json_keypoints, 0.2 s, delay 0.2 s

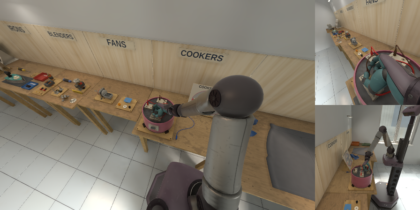R 355 402 180, -48 51 -71, 71 71 3, 0, tips 23 38 104, 19 57 109, 7 45 63, -10 43 56, -22 42 51. Base. Camera 9 190 795, 56 28 -78, 45 -89 0
{"arm": {"points": [413.1, 340.2, 265.6, 348.1, 394.6, 180.0, 362.2, 408.7, 180.6], "thumb": [22.6, 37.6, 104.5], "index": [18.6, 56.9, 108.7], "middle": [6.8, 45.1, 63.1], "ring": [-9.9, 43.3, 55.7], "little": [-21.7, 41.6, 50.9]}, "base": [0.0, 0.0, 0.000]}

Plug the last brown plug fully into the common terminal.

{"arm": {"points": [408.5, 334.5, 254.5, 342.9, 388.2, 169.0, 357.1, 402.3, 169.3], "thumb": [21.3, 58.3, 90.2], "index": [24.0, 32.8, 90.4], "middle": [6.8, 45.2, 63.1], "ring": [-10.1, 43.5, 55.5], "little": [-21.3, 41.1, 51.7]}, "base": [-0.1, -0.2, 0.000]}
